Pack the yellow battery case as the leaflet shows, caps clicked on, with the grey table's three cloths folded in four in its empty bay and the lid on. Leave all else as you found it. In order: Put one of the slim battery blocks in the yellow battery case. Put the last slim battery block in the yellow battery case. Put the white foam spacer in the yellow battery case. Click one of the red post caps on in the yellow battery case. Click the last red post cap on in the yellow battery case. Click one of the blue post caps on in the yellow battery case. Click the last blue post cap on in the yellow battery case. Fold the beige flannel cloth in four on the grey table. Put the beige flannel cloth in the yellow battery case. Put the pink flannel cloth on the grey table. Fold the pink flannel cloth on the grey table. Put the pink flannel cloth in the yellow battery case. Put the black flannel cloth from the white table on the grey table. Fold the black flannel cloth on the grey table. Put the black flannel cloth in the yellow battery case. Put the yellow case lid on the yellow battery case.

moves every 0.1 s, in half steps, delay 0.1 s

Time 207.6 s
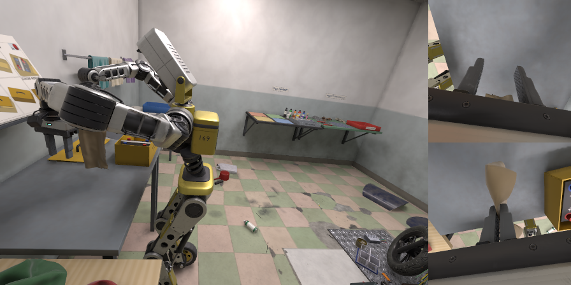C521 R376573458500600500491500600004e407510523 L382582398500600500401500513049e437525351

R510436536e522476529
R510438538e522478532
R511444541e521482533
R512452547e522484536
R511462551e521488543
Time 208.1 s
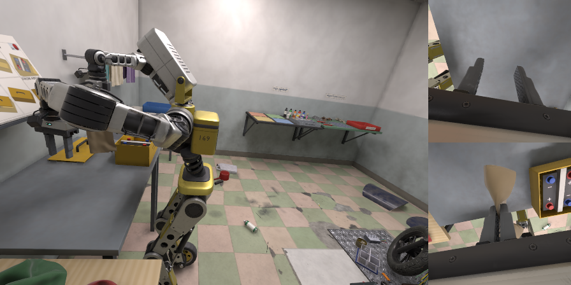C521 R380556468500600500491500600004e413503532 L382582398500600500401500513049e437525351

R513470557e521494548
R513480564e522498553
R515488568e524502557
R516494573e525506563
R515498575e527510564
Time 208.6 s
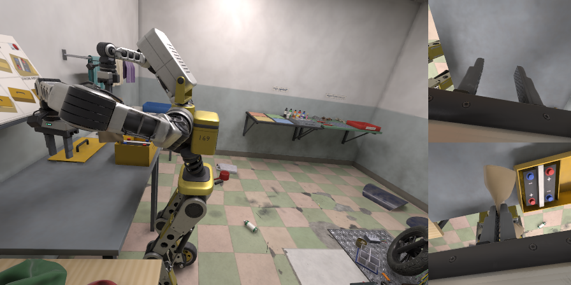C521 R383548484500600500491500600004e419502546 L382582398500600500401500513049e437525351

R515500575e528514562
R516500576e530518559
R516500576e531522557
R515500575e531524554
R516498573e532524553
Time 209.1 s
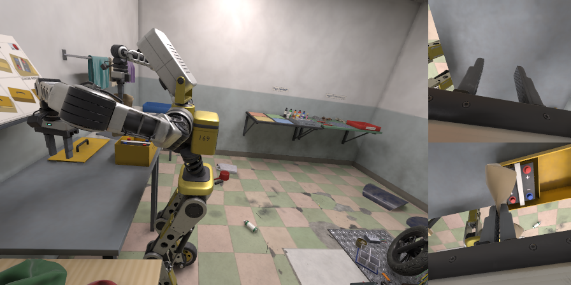C521 R388548505500600500491500600004e428507564 L382582398500600500401500513049e437525351

R517500574e533528551
R516500576e535532548
R515500575e533534544
R515500575e533534541
R515502575e533534537
